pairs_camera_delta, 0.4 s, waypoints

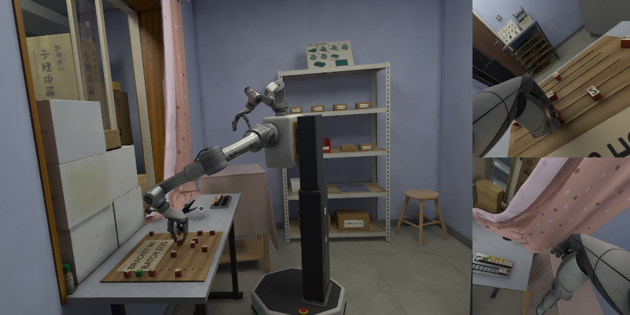R 40 -199 2146, 7 99 14, -90 0 43, 104, tips 9 -10 133, 25 112 135, 7 113 135, -11 113 131. L -258 373 1418, 7 99 14, -99 5 11, 7, tips 16 -33 134, 17 -67 136, 7 -47 74, -11 -44 65. Base. Camera 598, -7 -99 -14

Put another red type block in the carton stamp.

R: position x=+0 y=+0 z=+0 rotation rx=-0.1 ry=+0.0 rz=+0.0 thumb thumb_x=+0 thumb_y=+0 thumb_z=+0 | L: position x=+3 y=-42 z=+17 rotation rx=+0.5 ry=-0.5 rz=-0.1 grip=-7 thumb thumb_x=+2 thumb_y=-20 thumb_z=-6 index index_x=+3 index_y=+20 index_z=-7 middle middle_x=+0 middle_y=+0 middle_z=-5 ring ring_x=+0 ring_y=-1 ring_z=-4 | base forward=+0 left=+0 turn_left=+0.0
